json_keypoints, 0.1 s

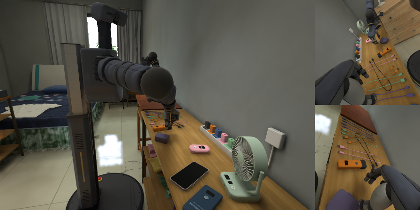R 388 -144 77, 0 0 -100, 53 85 0, 47, tips 15 16 124, 24 77 125, 6 78 125, -10 40 66, -21 39 60. L 400 269 274, 0 0 -100, -29 96 0, 28, tips 15 -17 124, 15 -76 125, 7 -43 74, -10 -40 66, -21 -39 60. Base. Camera 139 -950 442, 21 94 -28, 98 -21 3
{"right": {"points": [388.3, -144.6, 197.2, 370.5, -172.7, 77.2, 405.8, -116.0, 77.2], "thumb": [15.0, 15.9, 124.2], "index": [23.6, 77.5, 125.2], "middle": [6.2, 77.7, 124.8], "ring": [-10.0, 40.3, 65.9], "little": [-21.3, 38.7, 60.1]}, "left": {"points": [399.6, 268.9, 393.8, 392.8, 292.0, 273.8, 406.7, 246.4, 273.7], "thumb": [15.2, -17.1, 124.1], "index": [14.9, -76.1, 125.4], "middle": [6.5, -43.4, 73.7], "ring": [-9.9, -40.5, 66.2], "little": [-21.1, -39.1, 59.7]}, "base": [0.0, 0.0, 0.000]}

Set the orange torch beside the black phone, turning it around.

{"right": {"points": [387.4, -118.8, 200.1, 374.6, -149.7, 80.1, 399.6, -87.5, 80.1], "thumb": [15.2, 15.4, 124.3], "index": [23.3, 77.3, 125.1], "middle": [6.2, 77.9, 124.9], "ring": [-10.0, 40.3, 65.7], "little": [-21.1, 39.2, 59.4]}, "left": {"points": [399.6, 269.3, 393.8, 392.8, 292.3, 273.8, 406.6, 246.6, 273.7], "thumb": [15.0, -17.1, 124.2], "index": [14.9, -75.8, 125.3], "middle": [6.5, -43.4, 73.8], "ring": [-10.0, -40.7, 65.8], "little": [-20.8, -39.1, 59.8]}}
